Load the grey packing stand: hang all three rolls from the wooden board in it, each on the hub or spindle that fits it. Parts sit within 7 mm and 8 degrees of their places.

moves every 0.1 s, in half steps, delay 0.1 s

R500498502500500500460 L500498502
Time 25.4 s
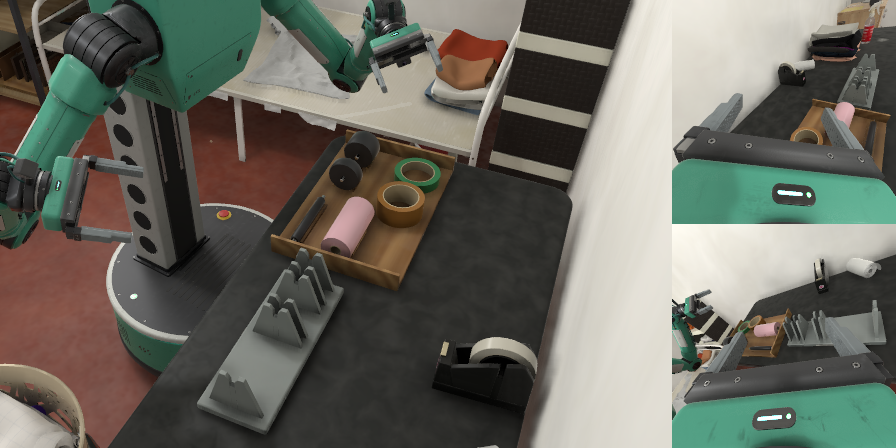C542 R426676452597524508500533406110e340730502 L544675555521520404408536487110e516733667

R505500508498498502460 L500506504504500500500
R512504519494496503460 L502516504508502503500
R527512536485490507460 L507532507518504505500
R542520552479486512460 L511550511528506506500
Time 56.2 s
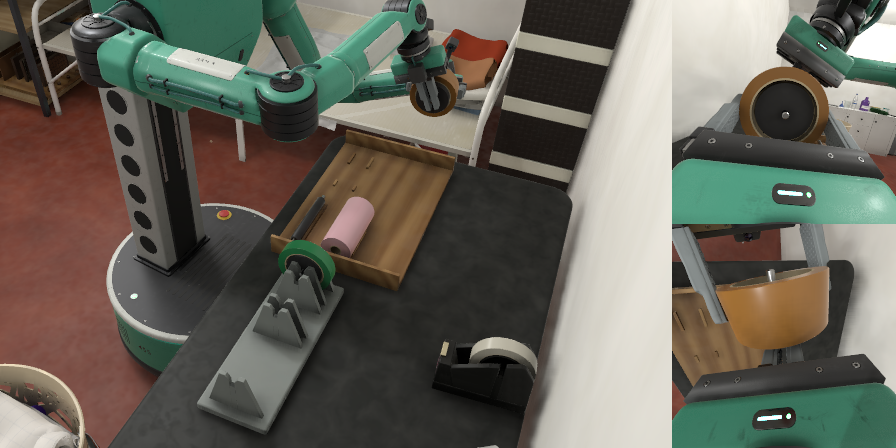C542 R560699565536593492590463478007e484654496 L560694575477466409403500524103e495746664

R500498506
R498498502
hold
hold
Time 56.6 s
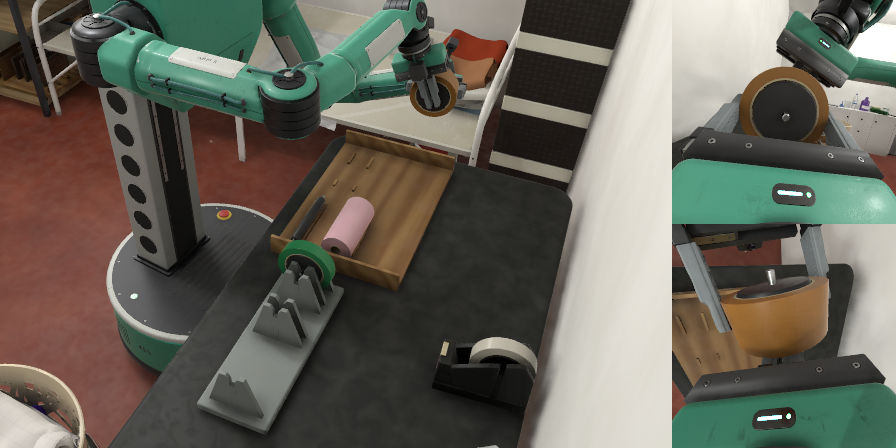C542 R560699567537593492590463478007e484654497 L560694575477466409403500524103e495746664

hold
hold
hold
R496496498
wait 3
R496498500500500500540
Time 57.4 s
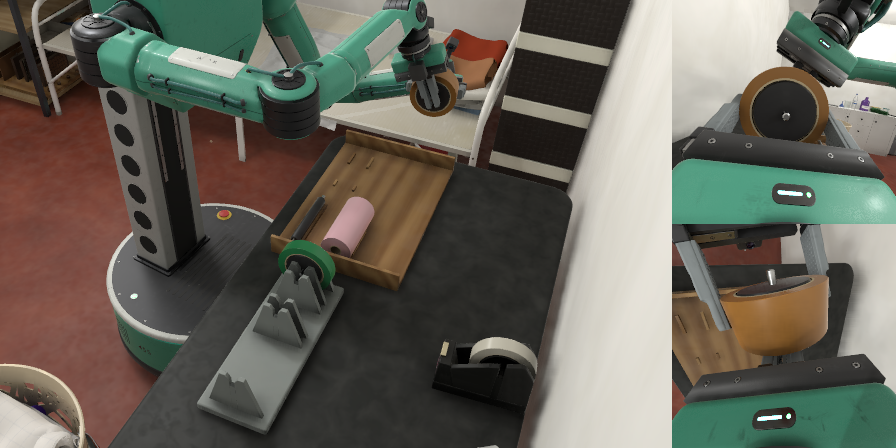C542 R560699566537593492590463478007e484654497 L560694575477466409403500524103e495746664

R496498500500500500540
R498498500500500500540
R498498500500500500538
hold
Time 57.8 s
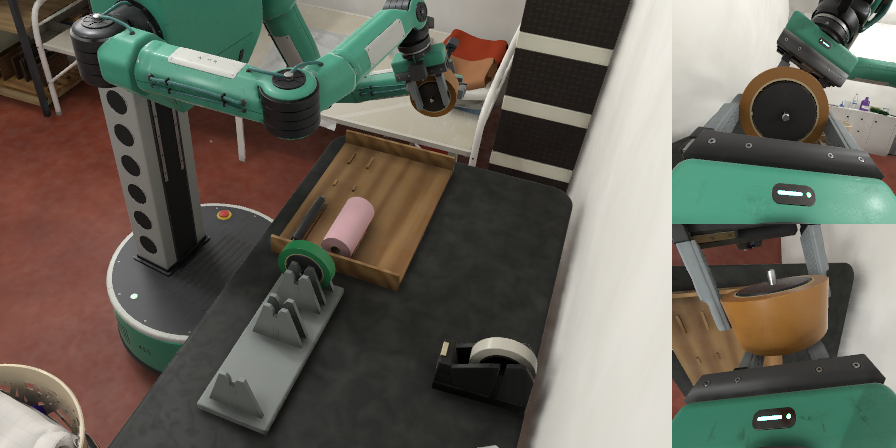C542 R560699567536593492590463478058e484654497 L560694575478466409403500524103e495746664

hold
R496496500
R494494498
R488478497
R478454498
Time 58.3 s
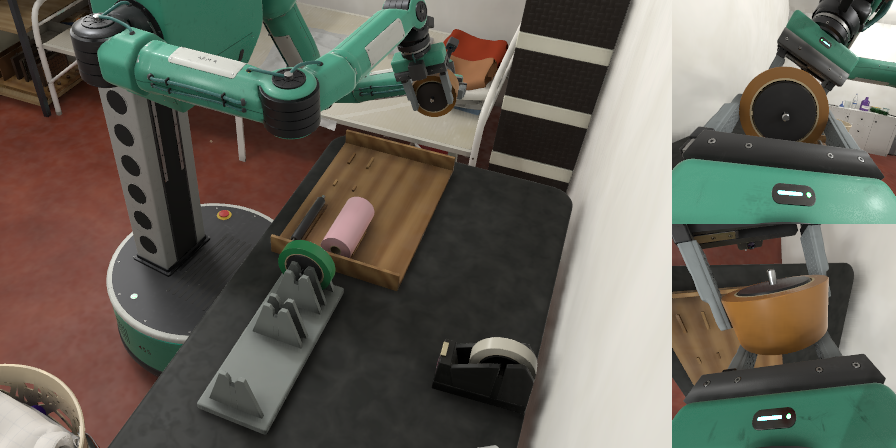C542 R560698566536593492590463478068e484654497 L560694575477466409403500524103e495746664

R472436502502504498500
R469428506504508498500
R477440516506516498500
R491462533510528497500
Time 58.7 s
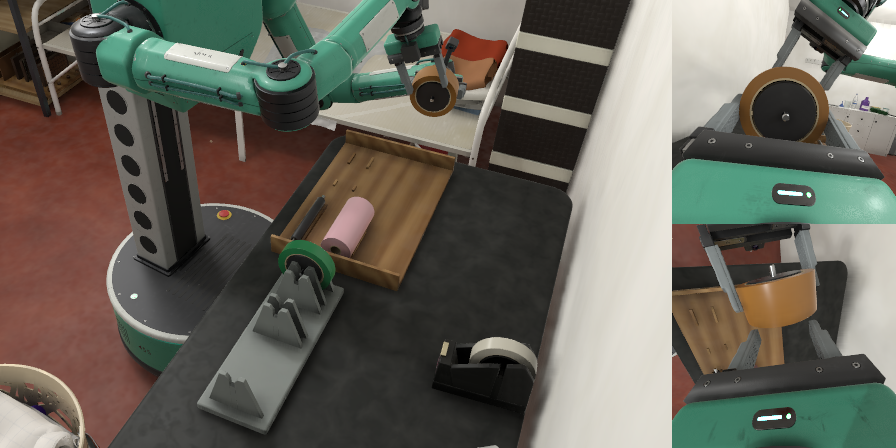C542 R556688567537593492589462475068e483648495 L560694575477466409403500524103e495746664

R503484540514534497500
R505494537514536497500
R502498524518548495500
R501498512529568492500
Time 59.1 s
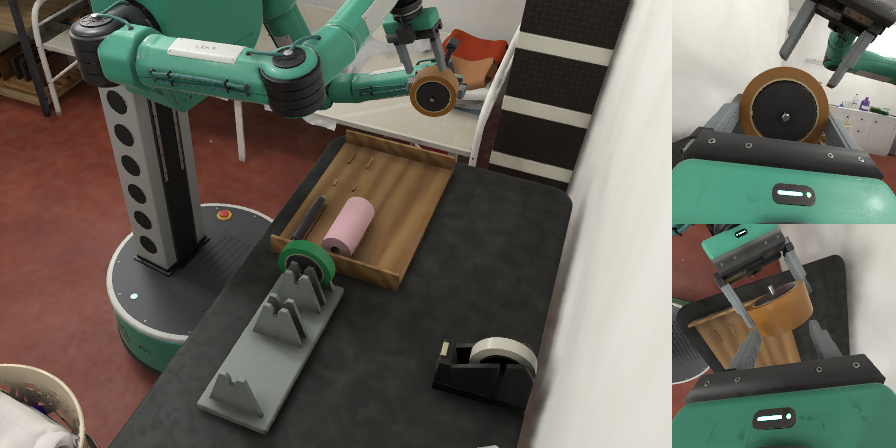C542 R555681574537593492581464454068e486646502 L560694576478466409403500524103e495746664

R500498504535584491500
R498498502537590491500
R498498504537588491500
R498498504535584491500e507534513
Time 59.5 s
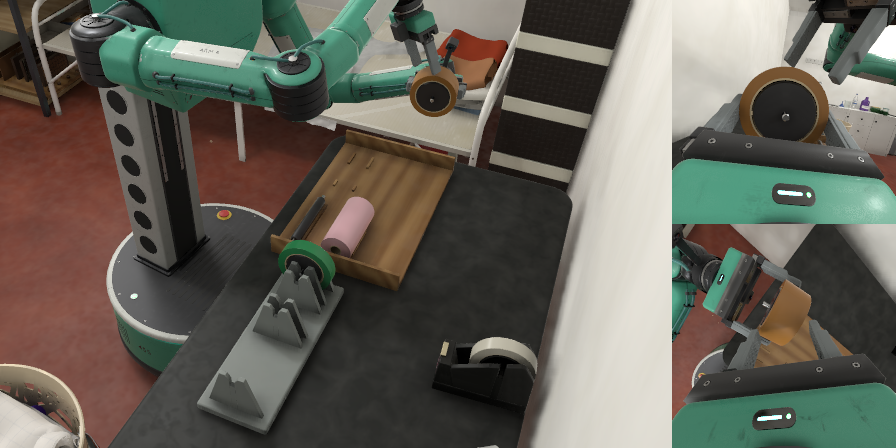C542 R555681576536593492534479408068e487650504 L560694575477466409403500524103e495746664

R500504502529570492500
R504516500520550496500
R508526497512530497500
R510528495504512498500
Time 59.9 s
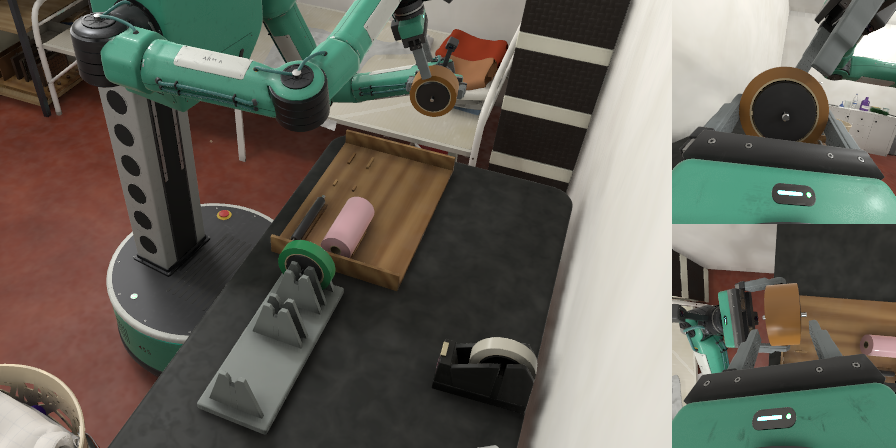C542 R556683577536593492481499402068e488657506 L560694575477466409403500524103e495746664

R506522497
R502514498
hold
R498500498
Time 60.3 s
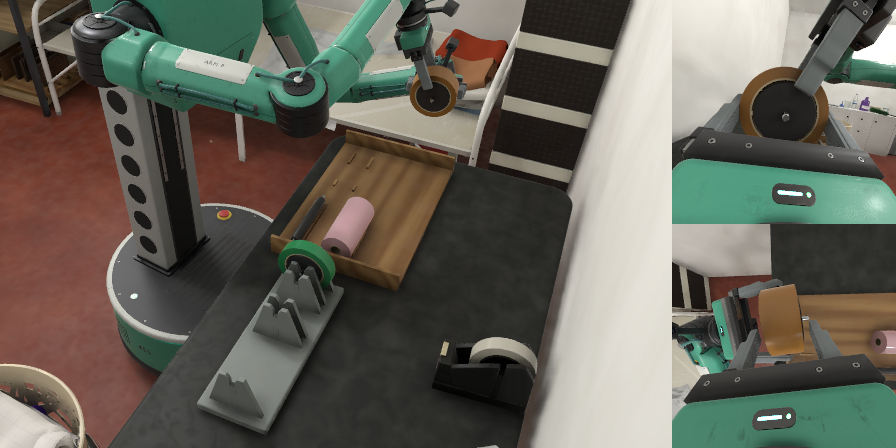C542 R558688577536593492476501403068e488660507 L560694575478466409403500524103e495746664

hold
hold
hold
R498496500500500500460
R498496500500500500460
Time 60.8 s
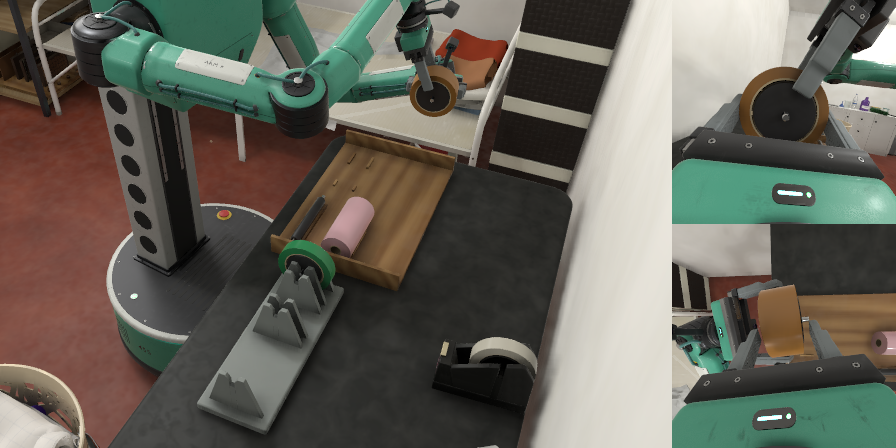C542 R558689576536593492476501403066e488660506 L560694575477466409403500524103e495746664

R496498500500500500460
R496498500500500498490
R496498500500500500490
R498498500500500500490
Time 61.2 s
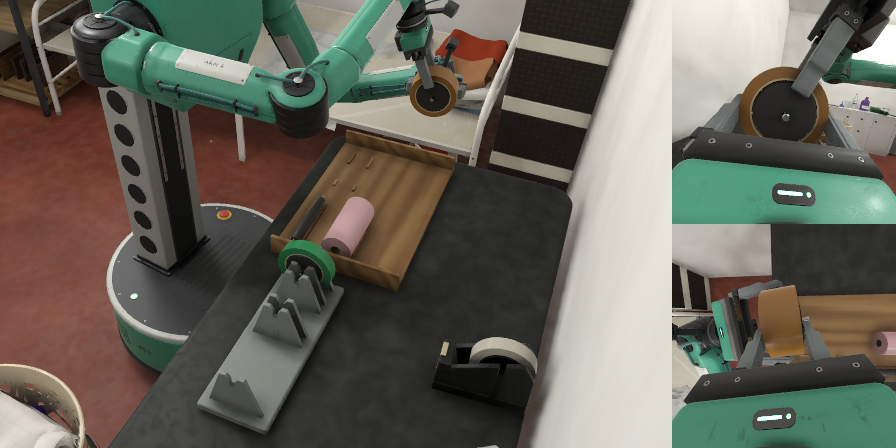C542 R558689577537593492476501403051e488660506 L560694575477466409403500524103e494746664

R498498500
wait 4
L496496500500500500510
hold
hold
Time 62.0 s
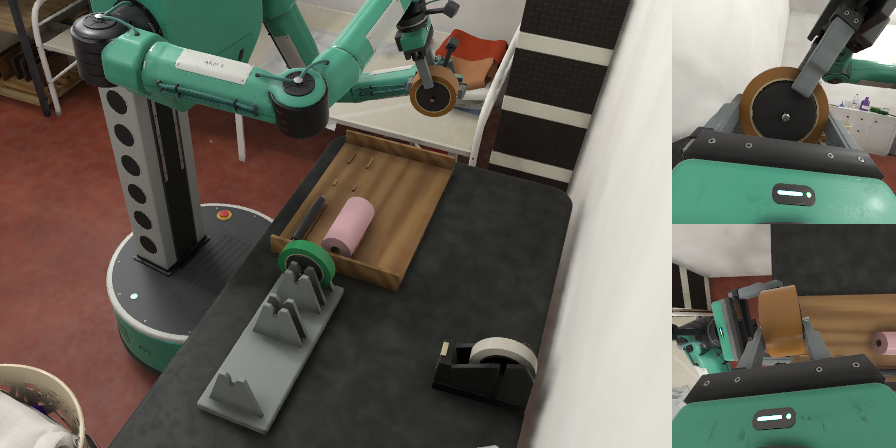C542 R558689577537593492476501403051e488660507 L560694575478466409403500524106e495746664

hold
R494496496 L500500504
R493496487 L501504512
R486496471 L498508520502500498500
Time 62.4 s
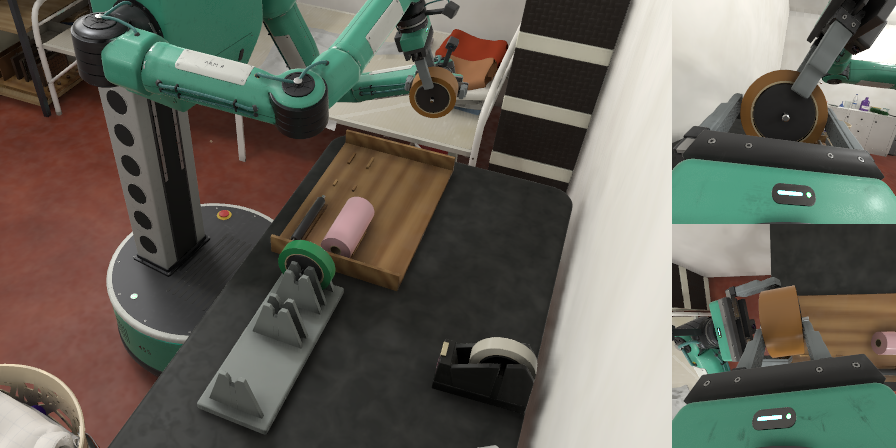C542 R558689576536593492476501403051e488660506 L560694576478466409403500524110e495746664

R474496450500502500500 L496512522506500497500
R462496431 L487516513514500495500
R449496418500502502500 L472518494523500492500
R441498411500502502500 L462518477527500488500
